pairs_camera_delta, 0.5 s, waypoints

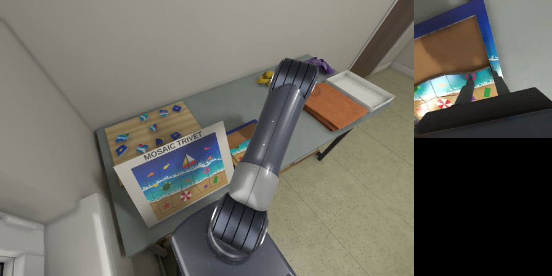R 311 -11 954, 0 60 80, 88 -39 29, 44. Base. Head -29 53. Camera 1590, 0 -60 -80

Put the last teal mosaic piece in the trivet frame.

position x=+0 y=+0 z=+0 rotation rx=+0.0 ry=-0.3 rz=-0.4 grip=+15 | base forward=+0 left=+0 turn_left=+0.0
